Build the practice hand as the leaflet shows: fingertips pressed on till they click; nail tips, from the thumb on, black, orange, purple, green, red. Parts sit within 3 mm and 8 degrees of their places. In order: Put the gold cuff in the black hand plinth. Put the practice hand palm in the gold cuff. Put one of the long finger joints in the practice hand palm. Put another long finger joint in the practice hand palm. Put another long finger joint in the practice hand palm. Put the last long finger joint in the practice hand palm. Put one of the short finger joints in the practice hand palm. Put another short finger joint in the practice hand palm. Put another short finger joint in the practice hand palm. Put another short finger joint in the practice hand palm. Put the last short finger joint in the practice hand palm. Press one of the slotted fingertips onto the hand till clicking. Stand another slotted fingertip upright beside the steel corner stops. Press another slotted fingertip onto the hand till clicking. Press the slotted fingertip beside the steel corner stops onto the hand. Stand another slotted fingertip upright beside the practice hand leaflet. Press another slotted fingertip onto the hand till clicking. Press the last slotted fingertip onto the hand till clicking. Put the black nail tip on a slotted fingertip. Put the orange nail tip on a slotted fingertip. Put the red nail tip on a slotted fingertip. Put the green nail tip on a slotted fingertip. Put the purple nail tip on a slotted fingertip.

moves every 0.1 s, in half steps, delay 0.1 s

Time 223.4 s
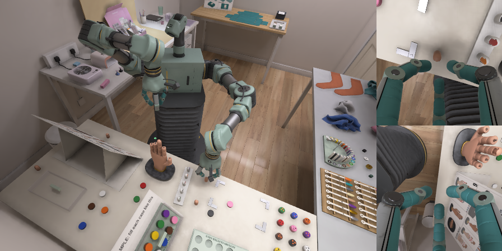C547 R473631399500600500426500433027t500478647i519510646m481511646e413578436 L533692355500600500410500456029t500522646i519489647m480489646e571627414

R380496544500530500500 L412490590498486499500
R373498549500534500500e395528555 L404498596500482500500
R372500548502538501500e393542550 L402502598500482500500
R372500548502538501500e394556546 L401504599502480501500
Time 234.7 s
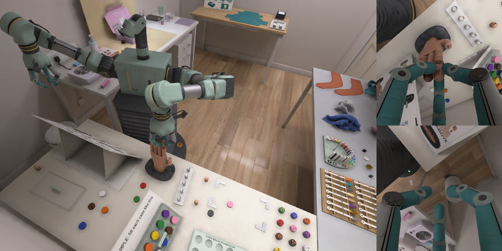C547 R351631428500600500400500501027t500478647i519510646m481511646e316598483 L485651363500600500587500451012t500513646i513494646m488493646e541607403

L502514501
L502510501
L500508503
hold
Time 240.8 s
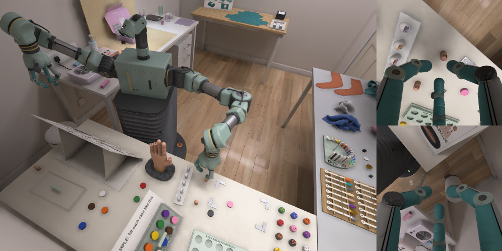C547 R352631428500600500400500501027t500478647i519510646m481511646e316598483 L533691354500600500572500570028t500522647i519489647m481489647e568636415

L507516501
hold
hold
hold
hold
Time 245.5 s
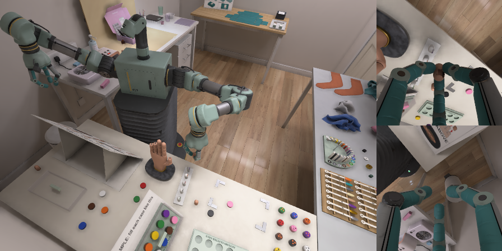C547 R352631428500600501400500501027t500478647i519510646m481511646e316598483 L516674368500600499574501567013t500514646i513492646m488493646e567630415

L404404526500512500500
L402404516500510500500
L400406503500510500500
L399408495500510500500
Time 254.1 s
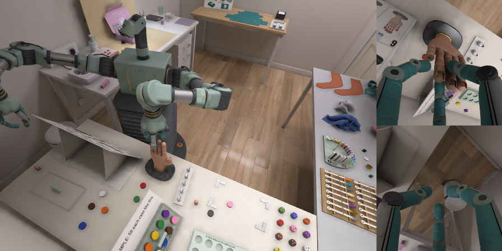C547 R320667393500600501405500531027t500478647i519510646m481511646e312616464 L475655368499600495583504555029t500523646i520488646m480489646e538616397

R534584384497522500500
R548580386497522500500
R559578392497518500500
R558578405497516500500
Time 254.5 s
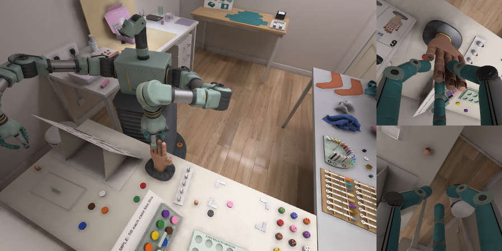C547 R324681374500600501410500543027t500478647i519510646m481511646e318621447 L475655368499600495583504555029t500523646i520488646m480489646e538616397

R547570430497512500500
R531556458497508500500
R517534480
R508516494
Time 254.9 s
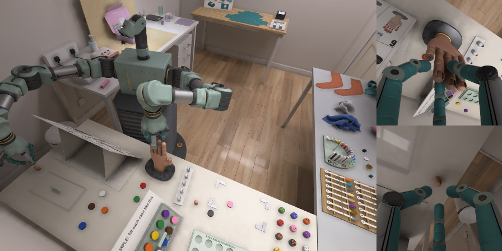C547 R332692363500600500413500549027t500478647i519510646m481511646e326628434 L475655368499600496583504555029t500523646i520488646m480489646e538616397

hold
hold
hold
R500508506500504500500
R499522507500506500500
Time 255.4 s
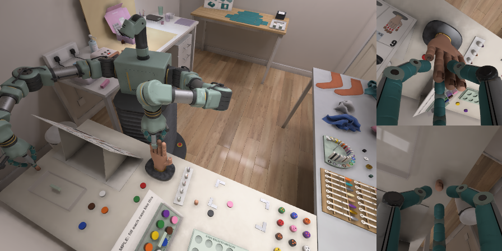C547 R332694362500600500413500549027t500478647i519510646m481511646e326630433 L475655368498600495583504555029t500523646i520488646m480489646e538616397

R499534507
R500540506
R502540504
R503538503
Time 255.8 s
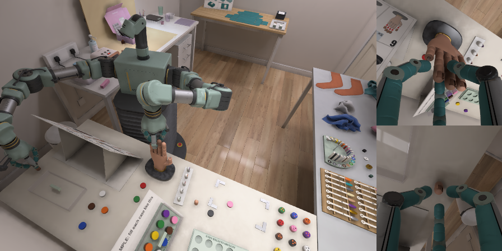C547 R332699363500600500414500551027t500478647i519510646m481511646e325632433 L475655368499600495583504555029t500523646i520488646m480489646e538616397

R503534503
R502526501t500504500i497499500m503498500
R500516503t500505500m504498500
R500506503t500505500i497498500m504498500
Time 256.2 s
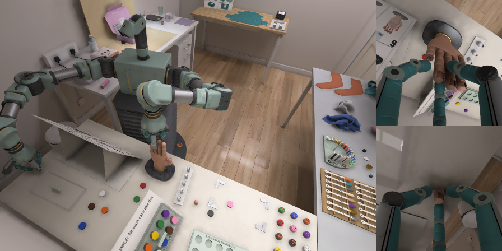C547 R332705363500600500414500551026t500479647i519510646m481511646e325636433 L475655368499600496583504555029t500523646i520488646m480489646e538616397

Rt500505500i497498500m504498500
Rt500505500i497498500m504498500
Rt500505500i497498500m504498500
Rt500499500i496498501m500499500
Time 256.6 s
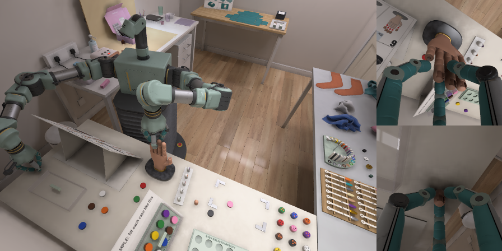C547 R332706363500600500414500551016t500485647i515508646m486509647e325637433 L475655368499600496583504555029t500523646i520488646m480489646e538616397

Rt500502499i498499500m502498499
Rt500506497i494497497m507495496
Rt500510495i492495494m511494494
R503496503t500507497i494496496m509495496 L502494501
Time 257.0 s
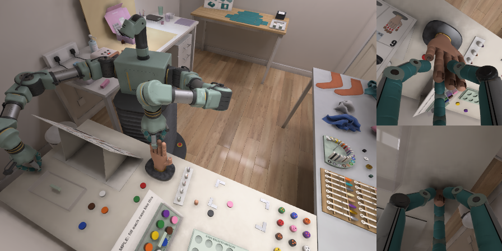C547 R332706363500600500414500551014t500486647i513508647m486508647e325637433 L475655368499600495583504555029t500523646i520488646m480489646e538616397

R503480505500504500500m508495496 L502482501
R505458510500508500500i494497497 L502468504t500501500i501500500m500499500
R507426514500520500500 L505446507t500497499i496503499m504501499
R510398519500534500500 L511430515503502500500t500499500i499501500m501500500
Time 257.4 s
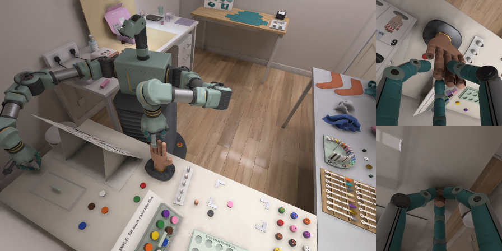C547 R332704363500600500415500553013t500487646i513507646m487508647e325635433 L475653368498600496583504555030t500523646i520488646m480489646e538615398

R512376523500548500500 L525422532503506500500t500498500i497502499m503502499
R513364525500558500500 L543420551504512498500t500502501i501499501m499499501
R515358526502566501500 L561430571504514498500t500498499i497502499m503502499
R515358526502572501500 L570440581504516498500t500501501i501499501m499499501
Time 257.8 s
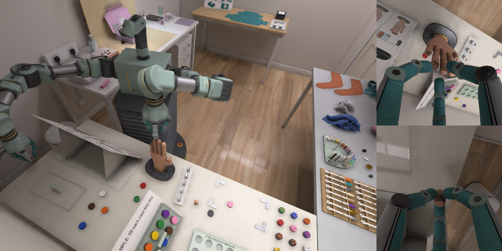C547 R333686366500600500429500571013t500487646i513507646m487508647e324626437 L478641372499600497585503553025t500521646i518490646m482490646e539607402

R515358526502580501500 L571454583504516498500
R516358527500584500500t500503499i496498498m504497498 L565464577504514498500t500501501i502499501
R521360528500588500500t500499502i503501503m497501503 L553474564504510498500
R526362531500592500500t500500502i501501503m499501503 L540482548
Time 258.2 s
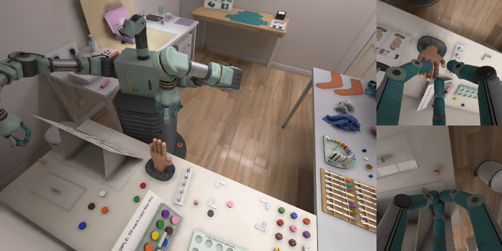C547 R335663370500600500466500594001t500492644i508505643m493504643e326614440 L489633385499600499589501545027t500522647i518489647m482489646e549602411

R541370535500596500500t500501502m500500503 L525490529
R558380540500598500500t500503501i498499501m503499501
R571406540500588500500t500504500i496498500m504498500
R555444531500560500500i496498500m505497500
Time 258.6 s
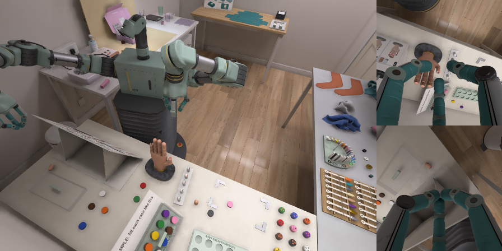C547 R341642375500600500518500598003t500492647i509506646m492505647e330602443 L494631391500600500590500543027t500522647i519489647m481489646e553602415

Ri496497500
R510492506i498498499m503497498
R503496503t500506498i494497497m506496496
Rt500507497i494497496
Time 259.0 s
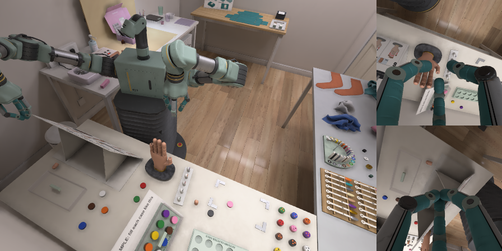C547 R348635379500600500543501590000t500493648i508504648m493504648e332599444 L495631391500600500590500543027t500522647i519489647m481489646e553602416

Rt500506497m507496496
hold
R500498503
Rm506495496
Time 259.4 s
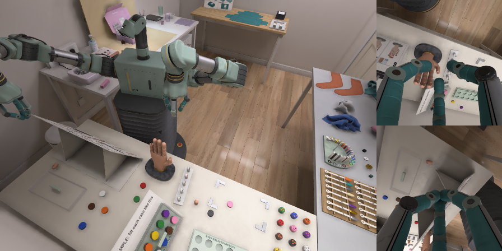C547 R348635379500600500543500590000t500494647i507505647m494505648e332599444 L495631391500600500590500543027t500522647i519489647m481489646e553602416

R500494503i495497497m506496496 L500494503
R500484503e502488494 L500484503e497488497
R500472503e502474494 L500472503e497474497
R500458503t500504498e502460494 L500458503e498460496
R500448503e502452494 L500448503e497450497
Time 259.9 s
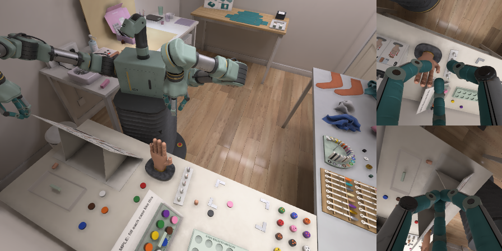C547 R348633379500600500543500590000t500494647i507505647m494505647e332597444 L495629391500600500590500543027t500522647i519489647m481489646e553600416

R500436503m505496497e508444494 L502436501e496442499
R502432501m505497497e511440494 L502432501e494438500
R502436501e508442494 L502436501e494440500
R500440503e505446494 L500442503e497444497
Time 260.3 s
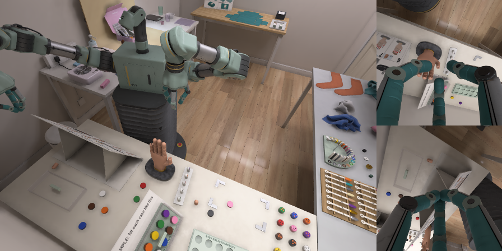C547 R348624379500600500543500590000t500494647i507505647m494505647e333588444 L495620391500600500590500543027t500522647i519489647m481489646e553591416

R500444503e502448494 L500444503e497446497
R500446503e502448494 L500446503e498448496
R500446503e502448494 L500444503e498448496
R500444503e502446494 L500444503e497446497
